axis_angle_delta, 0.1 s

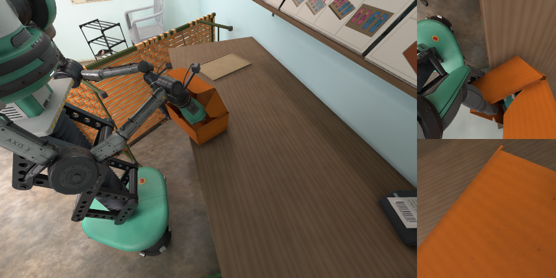R 489 5 876, 5 71 -71, 61 -58 -54, 3, tips 16 37 124, 24 54 125, 6 56 126, -10 43 56, -22 42 51. L 415 90 841, 48 -85 -20, 11 -17 98, 80, tips 14 0 126, 20 -98 126, 4 -92 126, -13 -93 122, -28 -94 108. Base. Camera 410 -581 1369, 13 65 -75, 97 -25 -4

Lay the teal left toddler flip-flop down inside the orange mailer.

right position: 0.0 0.0 0.0; rotation: -0.36 -0.71 -0.61 0.1; gripper: 0.6; thumb: 0.0 -0.1 0.0; index: 0.0 0.3 0.0; middle: 0.0 0.3 0.0; ring: 0.0 -0.1 0.0; little: 0.1 0.0 0.0
left position: 0.0 0.0 0.0; rotation: -0.77 -0.64 -0.03 0.3; gripper: 6.5; thumb: -0.1 -3.0 0.1; index: -0.1 1.9 0.3; middle: 0.0 1.2 -0.1; ring: 0.0 0.6 0.0; little: 0.0 0.0 0.0
base: 0.0 0.0 0.0
